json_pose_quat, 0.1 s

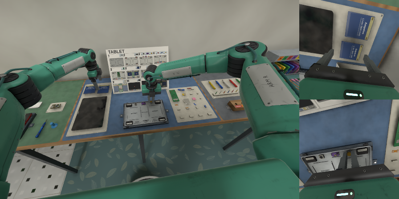R 614 -92 29, 0 0 -100, -1 -100 0, 13. L 796 258 64, -1 0 -100, 100 -1 -1, 98. Base. Camera 132 -11 573, 67 -10 -74, -14 -99 0
{"right": {"position": [0.614, -0.092, 0.029], "rotation": [0.001, -1.000, 0.003, 0.001], "gripper": 0.013}, "left": {"position": [0.796, 0.258, 0.064], "rotation": [0.004, -0.710, -0.704, 0.003], "gripper": 0.098}, "base": [0.000, 0.000, 0.000]}

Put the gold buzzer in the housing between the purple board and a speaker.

{"right": {"position": [0.614, -0.091, 0.025], "rotation": [0.001, -1.000, 0.002, 0.000], "gripper": 0.011}, "left": {"position": [0.797, 0.258, 0.064]}}
